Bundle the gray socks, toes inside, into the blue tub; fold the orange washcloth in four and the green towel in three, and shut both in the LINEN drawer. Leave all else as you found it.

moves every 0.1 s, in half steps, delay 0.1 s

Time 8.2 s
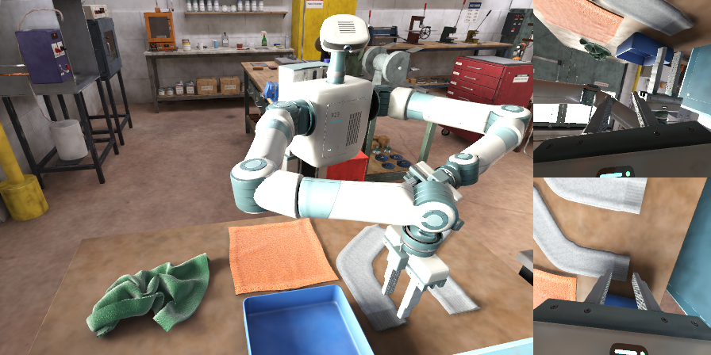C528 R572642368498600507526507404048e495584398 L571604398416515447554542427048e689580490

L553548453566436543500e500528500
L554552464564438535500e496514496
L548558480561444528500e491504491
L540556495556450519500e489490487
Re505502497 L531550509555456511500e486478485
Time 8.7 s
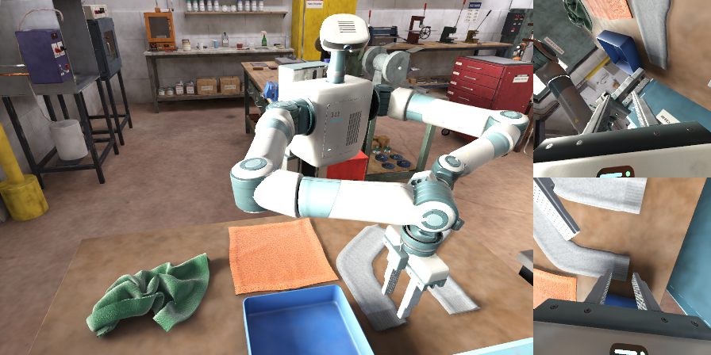C528 R572642368498600507526507404048e495583398 L582615389441527424556581485048e690585490

Re505500497 L522546525554464504500e483472484
L516546541552468501500e480468483
L514546554551474495500e484466486
L511544566550478493500e481468485
L507544577550482488500e481466485
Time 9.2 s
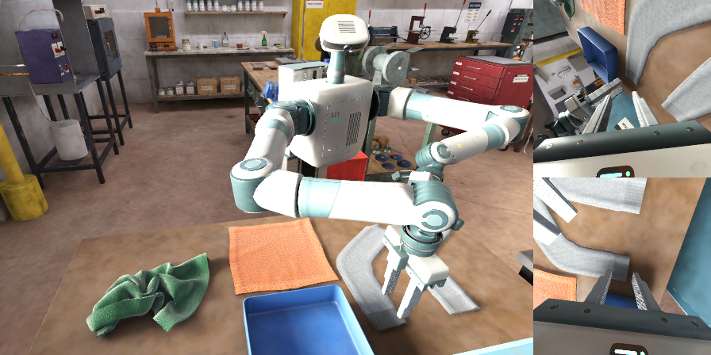C528 R572642368498600507526507404048e495584398 L587626395461556427552579532048e686580488

L507542586549486486500e482468487
L508538592548488485500e479468486
L509534598546492486500e484472490
L508528601544494485500e484474490
L509522603543496483500e487478491
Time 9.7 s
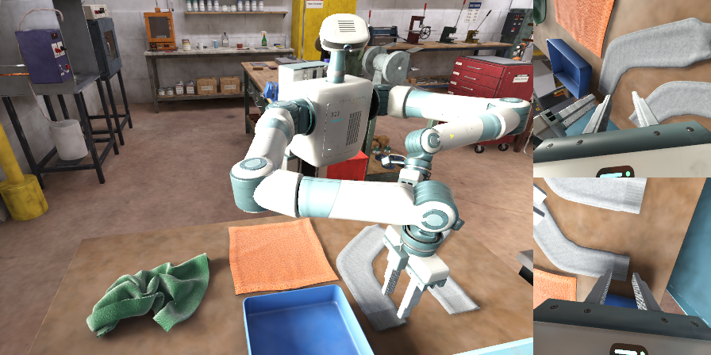C528 R572642368498600507526507404048e496583398 L588635414474582448554557562048e683573485

L510516600540498482500e487478491
L511510597538500483500e484482490
L513506592535502485500
L512502586531502487500
L512498577527504487500
